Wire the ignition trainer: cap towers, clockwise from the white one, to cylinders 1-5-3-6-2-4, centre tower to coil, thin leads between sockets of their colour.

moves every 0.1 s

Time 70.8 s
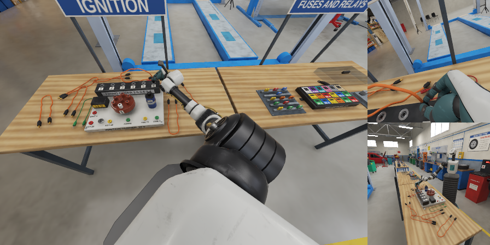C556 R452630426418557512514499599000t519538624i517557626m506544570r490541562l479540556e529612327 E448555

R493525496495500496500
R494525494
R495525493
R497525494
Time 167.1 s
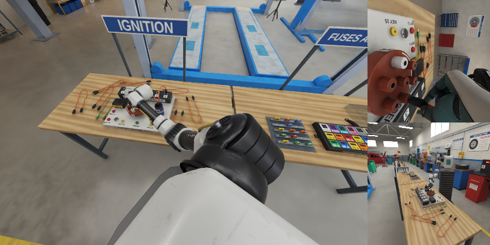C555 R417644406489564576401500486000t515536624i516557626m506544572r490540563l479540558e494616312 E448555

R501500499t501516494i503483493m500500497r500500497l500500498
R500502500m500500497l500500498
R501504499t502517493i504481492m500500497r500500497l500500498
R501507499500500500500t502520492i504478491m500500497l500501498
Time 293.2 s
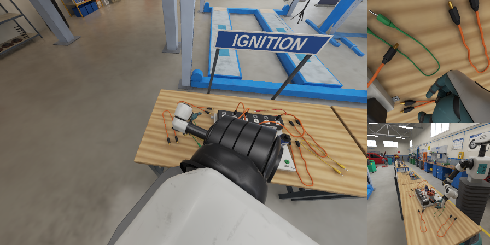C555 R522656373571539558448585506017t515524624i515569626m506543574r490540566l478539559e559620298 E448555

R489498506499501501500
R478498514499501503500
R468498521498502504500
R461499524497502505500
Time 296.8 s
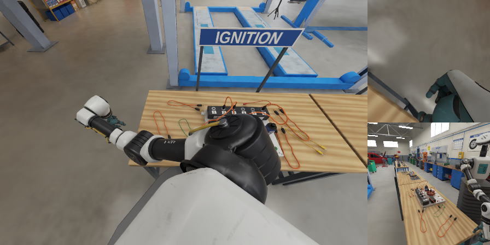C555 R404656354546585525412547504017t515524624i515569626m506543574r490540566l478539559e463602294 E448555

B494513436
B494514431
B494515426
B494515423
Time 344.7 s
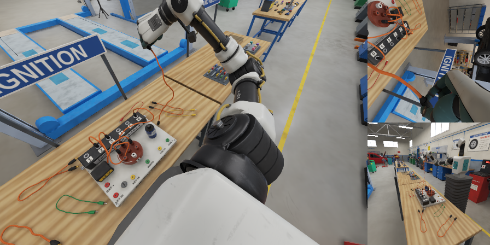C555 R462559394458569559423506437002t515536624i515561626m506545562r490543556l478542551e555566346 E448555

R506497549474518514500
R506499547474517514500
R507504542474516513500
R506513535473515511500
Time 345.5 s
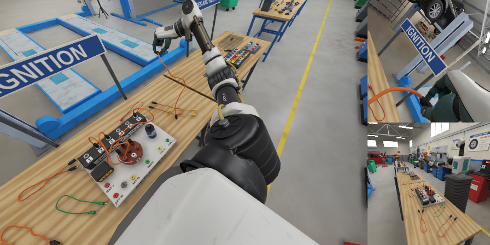C555 R466583418455589505410456496003t515536624i515561626m506545562r490543556l478542551e537575349 E448555

R500555503468511502500t504524490i505475489
R501551502468512502500t503521492i504477491
R501548499468512502500t504524490i505475489
R500544497468512503500t504527489i506472488
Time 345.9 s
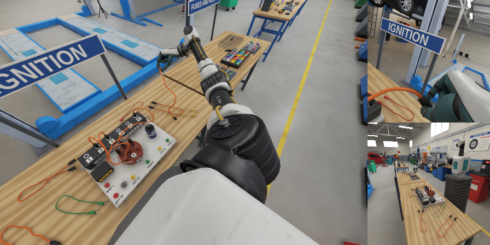C555 R466605418450582471414460532003t515536624i515561626m506545562r490543556l478542551e530579348 E448555

R499540493469511503500t504528488i506471487
R499537490471510503500t504527489i506472488
R497538481474507500500t504528488i506471487
R493539471477503497500
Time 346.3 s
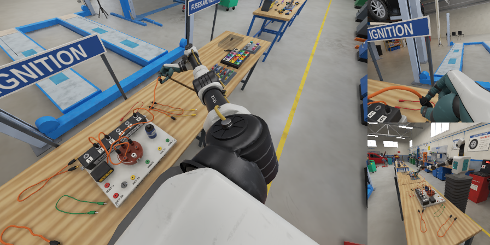C555 R465620413443565449421474555002t514536624i515561626m506545562r490543556l478542551e522579348 E448555

R491531467487496495500t504526489i505472488
R491518467498491494500t503518493i504480492
R491510466504488493500
R490505461505486494500t502513496i501485495
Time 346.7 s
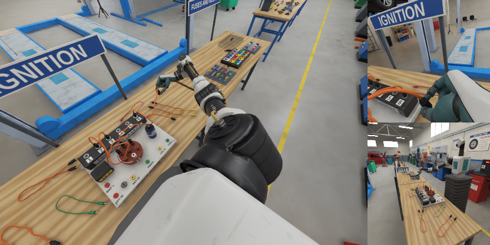C555 R461631400455564438414486548003t514535624i517561626m506545562r490543556l478542551e525590343 E448555

R487499454505484495500t503514496
R485496448504484495500t504518494i501482493
R484492444502485496500t505522492i504479492
R483489442500485498500t505525490i504477490
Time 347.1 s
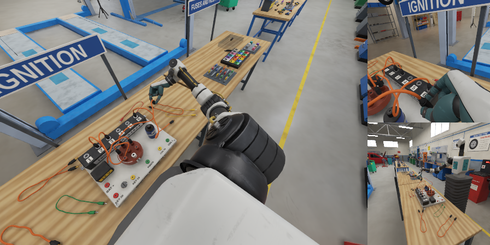C555 R455630376477571433403492524003t514535625i517560626m506545562r490543556l478542551e532599337 E448555

R483489442498487499500t505527489i504474489
R483492444495489499500t505529487i503471486
R485495449493492498500i505472487
R488502459491495498500t504527488i502473487
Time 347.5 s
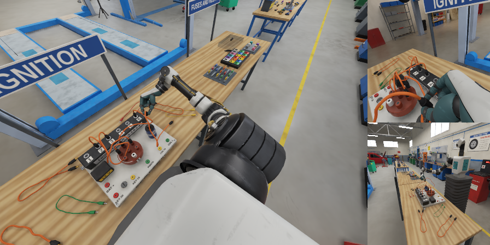C555 R449628354489566426401495511002t513536624i516560626m506545562r490543556l478542551e534606331 E448555

R494512477489500497500t504525490i502475489
R498519492489502497500t503516494i502483494
R500520499494502498500t504513496i499486495
R500515500t507513496
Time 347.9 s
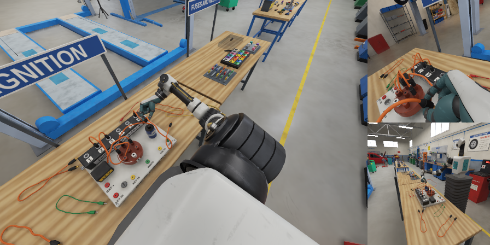C555 R448635350490557419401500512003t510535624i517560626m506545562r490543556l478542551e531610328 E448555

R500507499
hold
Rt504515495
hold
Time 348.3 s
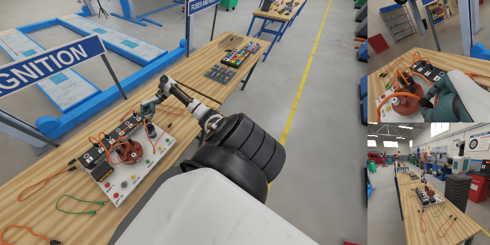C555 R448637350490558419401500513003t513535624i516561626m506545562r490543556l478542551e530611327 E448555

hold
hold
hold
hold
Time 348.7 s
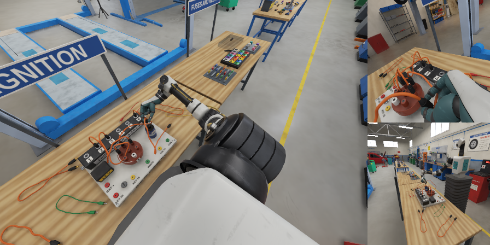C555 R448637350490558419401500513003t512535624i516561626m506545562r490543556l478542551e531611327 E448555

R500500498496500498500
R500501498492500496500
R499501498491500496500
R499501498491500496500
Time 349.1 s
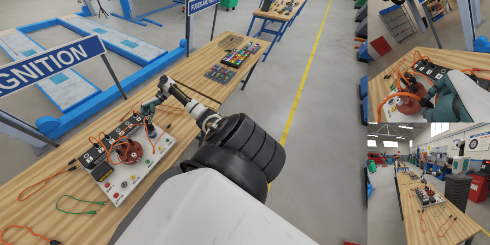C555 R448637349492549413401506512003t512535624i516561626m506545562r490543556l478542551e528611328 E448555

R500502498491500496500
R500501498492500496500
R500500498
R500499498499500499500
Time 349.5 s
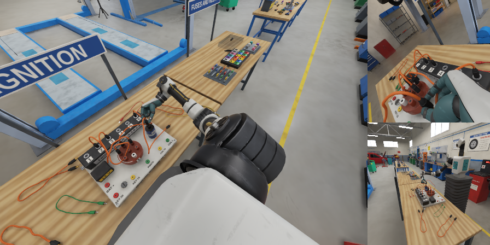C555 R448638349494541409401512512003t512535624i516561626m506545562r490543556l478542551e525610328 E448555

hold
hold
hold
hold
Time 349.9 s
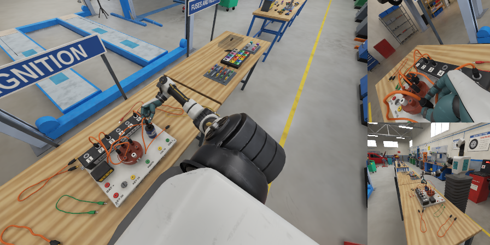C555 R448638349494541409401512512003t512535624i516561626m506545562r490543556l478542551e524611328 E448555

hold
hold
hold
R501499499
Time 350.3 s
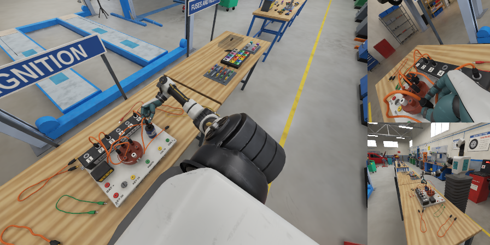C555 R448638349494541409401512512003t512535624i516561626m506545562r490543556l478542551e524611328 E448555

R501500499
R501502499
R500503499
R500503499
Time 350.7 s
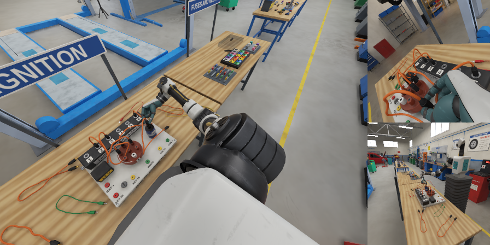C555 R449640349494541409401512512003t512535624i516561626m506545562r490543556l478542551e524611328 E448555

R500502498
R500502498
hold
R500500499
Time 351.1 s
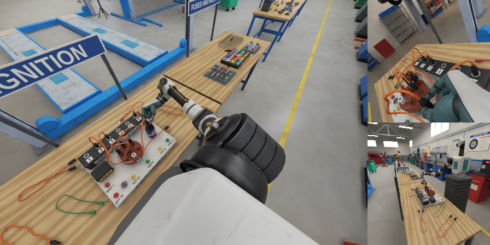C555 R449641349494541409401512512003t513535624i516561626m506545562r490543556l478542551e524611327 E448555

hold
hold
Rt503518494i502483494
Rt504523492i503478491
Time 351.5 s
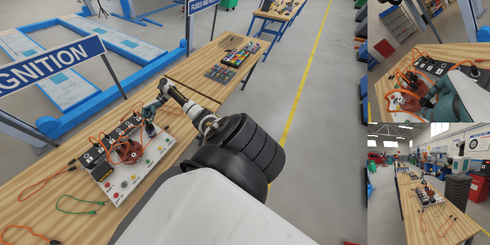C555 R449641349494541409401512512003t513535624i516561626m506545562r490543556l478542551e523611328 E448555

R500500499t506532485i506469484m500500501l500500501
R500502500t506536482i507465481
R501504500t507540479i508462478
R502505499l501500500
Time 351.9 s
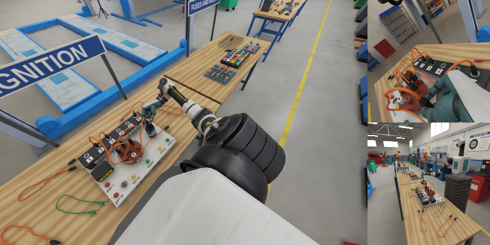C555 R449642350494541409401511512002t514535624i516560625m506545563r489543556l478542551e523611328 E448555

R502506499
R502507499
R501507499
R502507498
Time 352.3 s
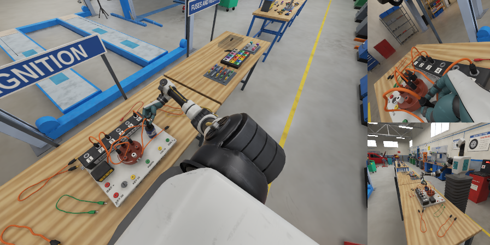C555 R449643350494541409401511512002t514536624i517560626m506545563r489543556l478542551e522611328 E448555

R502507498
hold
hold
R501502499t506539479
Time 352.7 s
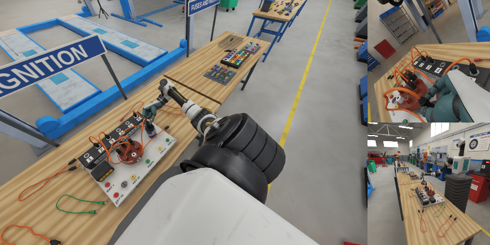C555 R449643351494541409401510512002t515536624i517560626m506545563r489543556l478542551e522611328 E448555

R500498499t504529487i504471486m500500502r500499502l500499501
R499497499t502508496i501491496m500497505r500498506l501499503
R499496499t501492500i498506500m500499509r501496507l501497506
R499493498t502490500i498508500m500499508r500498507l501498507
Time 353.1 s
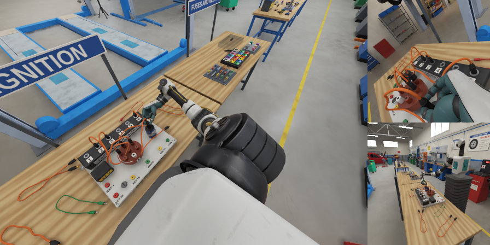C555 R449643350494541409401512512004t514534624i516561625m506543568r490541561l479540554e522611327 E448555

R499490498t502490500i498508500m500501507r500499505
R499489497i499506500r500500502
R499489497t500499500m499501504r500500502l500500501
Ri499503500l500500501
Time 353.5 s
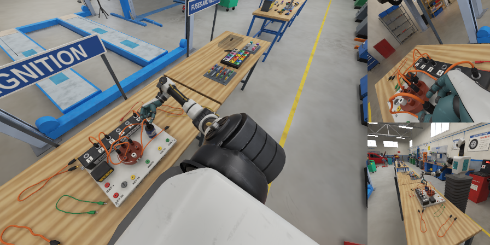C555 R448639349494541409401512512017t515525624i515570625m506544576r490540566l479539559e524611328 E448555

hold
Ri499500500
hold
R500498499t500504500i500496500m500500499
Ri500494500m500500498
hold
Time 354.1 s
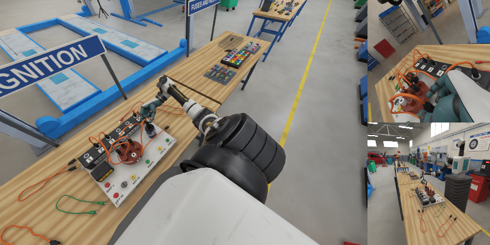C555 R448639350494541409401512512013t515528624i515568626m506544575r490540566l479539560e524610328 E448555

Rt499503500i500494500
Rt500503500i501494500
Rt500503500i501494500
Rt500503500i501494500
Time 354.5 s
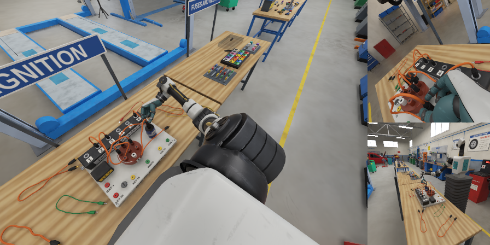C555 R448639350494541409401512512006t515532624i516561626m506544574r490540566l479539560e524610328 E448555

Rt500503500i501494500
Rt500503500i500497499
Rt500499500i500497499
Rt500508498i501489497m500500499r500500499l500500499
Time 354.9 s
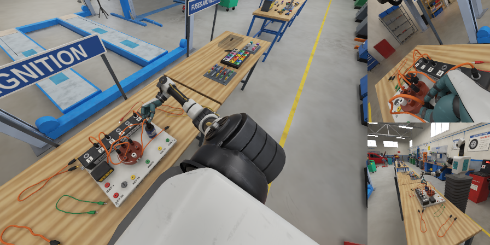C555 R448638350494541409401512512003t515533624i516558626m506544575r490540566l479539560e524610328 E448555

Rt501516495i503482494m500500497r500500497l501500497
Rt502521493i504478491
R501499499t502522492i504477490m500500497r500500497
Rt502515495i503484494m500500497r500500497l501501497
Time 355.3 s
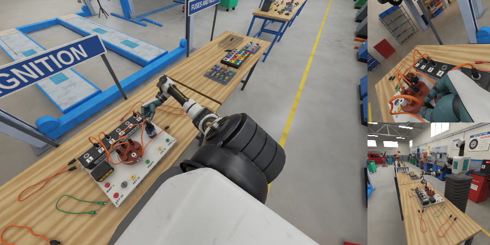C555 R448638350494541409401512512000t515534624i516555626m506544572r490540564l479539557e524610328 E448555

Rt502517494i503483493m500500497
Rt502515495i502484494m500500497r500500497
Rt501513496i501486495m500500497r500500497l500500498
Rt501516495i502483493m500500497l500500498
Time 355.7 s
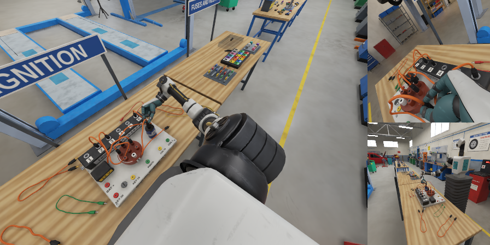C555 R448639350494541409401512512000t515535624i517556626m506544568r490540560l479540554e524610328 E448555

Rt501513496i501485494m500500497r500501497l500500498
Rt501516495i502482493m501500497l500501498
Rt502520493i504480492
Rt502522492i504477490m500501498r500501499
Rt504528488i506472486l500501499
R500501498t504533484i507467481r500501499
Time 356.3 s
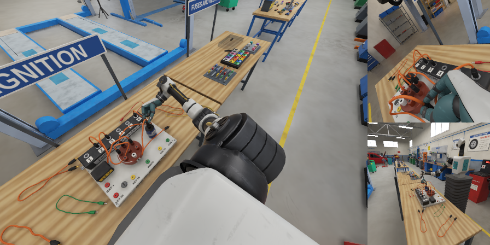C555 R448638350494541409401511512000t515534624i516555626m507545564r490541557l479541551e524610328 E448555

R500502498t504534484m500500499r499501499
R501504498i507467481r499501499
R502507499t504534484r499502499
R502509499
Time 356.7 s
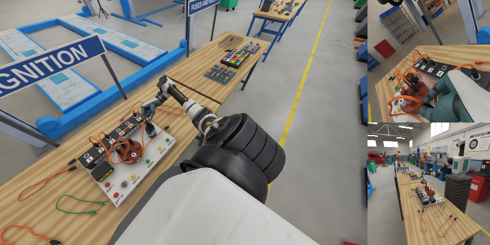C555 R448639350494541409401511512000t516534624i517554626m506545563r490542556l478542551e523610329 E448555

R502512498
R503514498
R504515499
hold
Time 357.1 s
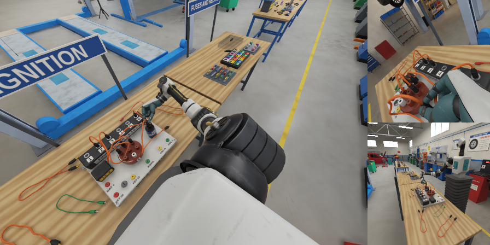C555 R448640351493541409401510512000t517534625i517554625m506545563r489543556l478542551e522610329 E448555

hold
R503511497
hold
Ri506467481
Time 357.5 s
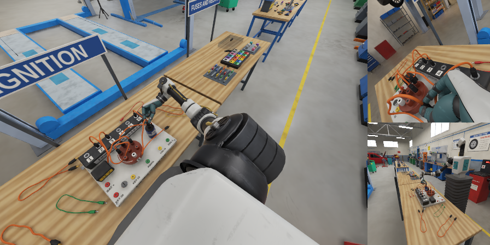C555 R448640351493541409401510512000t517534625i517554625m506545563r489543556l478542551e522610329 E448555

R502506498t502530486i505472485m500500501r500499501l500500501
R501500499t500514494i501490494m500499505r500500503l501498503
R500497499t498496499i498509499m500499509r500498505l501498505
Rt499490500i498515500m500499506r500498508l501498507
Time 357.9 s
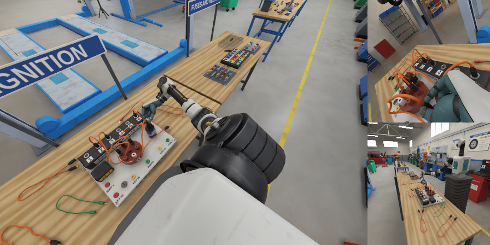C555 R448640351494541409401511512001t516534624i516556625m506544567r490542559l479540553e522610329 E448555

Rt499489500i498516500
Rt500492501i499514501m500500502r500499505
Rt500497500i499509500l500500502
Rm500500502
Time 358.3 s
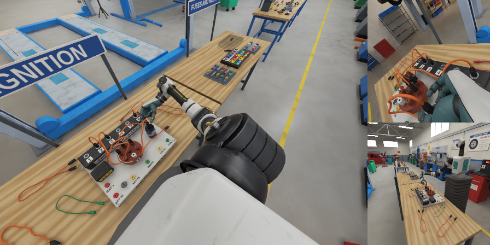C555 R448640350494541409401512512020t515524624i515572625m506544572r490540566l479539559e522610328 E448555

Rt500501500m500500502
Ri500500501
Ri500499500m500500502
Ri500497500
Ri500497500
R499497499i500497500
R500490504500500501500
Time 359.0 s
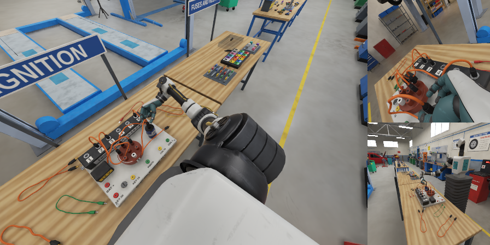C555 R448640350494541409401512512018t515524624i515571625m507544574r490540566l478539560e522610328 E448555

R501482511500499502500i500498500
R503474516504498503500
R505471517511497504500i500499500
R512474514518495504500
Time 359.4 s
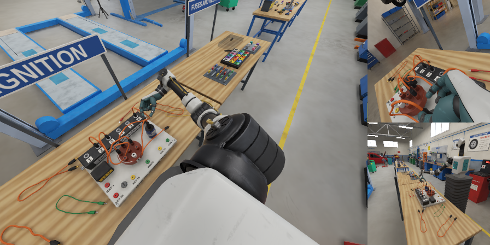C555 R449631357495548412401507510017t515524624i515568625m507544574r490540566l478539560e522606333 E448555

R519479509524492504500
R522484505528489504500
R522489503529487505500
R521492502529485505500
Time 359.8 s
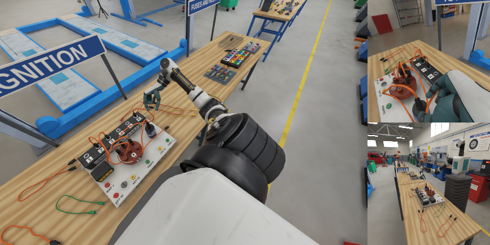C555 R458625362502577437400498496017t515524624i515568625m507544574r490540566l478539560e532602335 E448555

R520494502528484504500
R520496502527483503500
R521497502526481502500
R522500502526480501500
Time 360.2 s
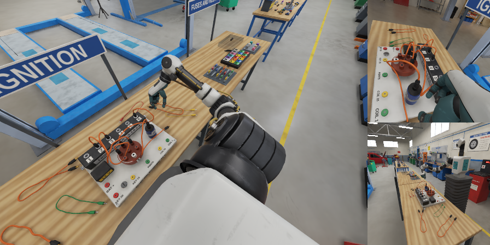C555 R467625365508596474405500470017t515524624i515568625m507544574r490540566l478539560e543598336 E448555

R522504503525479500500
R522510503523477499500
R522516503521476498500
R520525502520474499500
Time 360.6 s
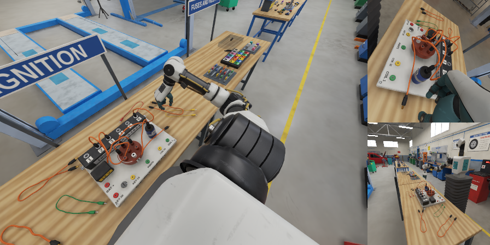C555 R477630368511599512420516443017t515524624i515568625m507544574r490540566l478539560e553594335 E448555

R518531502518473501500
R515534501516473502500
R513535501514474502500
R510531501510480502500
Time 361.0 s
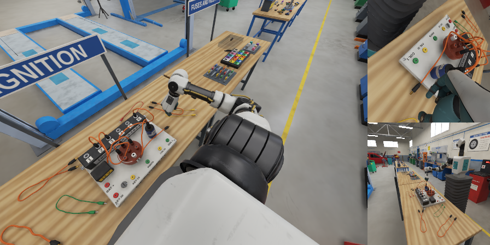C555 R483644370498592538446531422017t515524624i515568625m507544574r490540566l478539560e560596329 E448555

R508524501507487502500
R504514500503493502500
hold
hold
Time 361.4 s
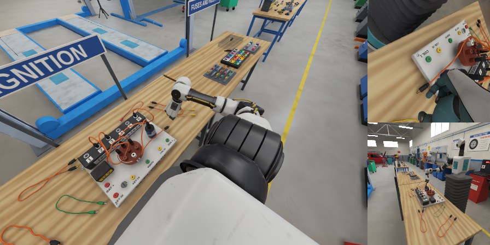C555 R485651371491590543455535417017t515524624i515568625m507544574r490540566l478539560e562597327 E448555

R499498499
hold
hold
B498500504
B491501516
